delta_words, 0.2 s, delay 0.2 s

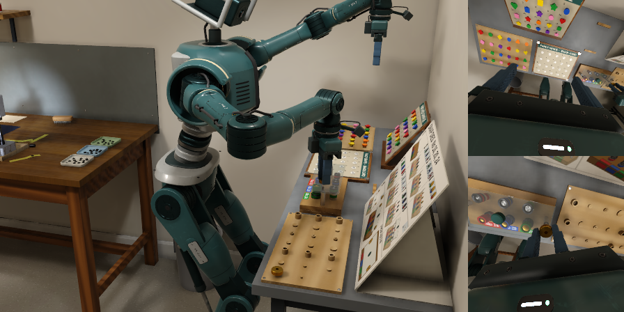R 237 558 1299, 0 100 0, 16 0 -99, 25. L 455 312 1693, 0 100 0, -26 0 -97, 110. Base. Camera 655, 0 36 93, 100 1 0

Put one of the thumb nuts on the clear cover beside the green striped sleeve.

R down 10 ccw 17 close 7 L right 0 B500500500
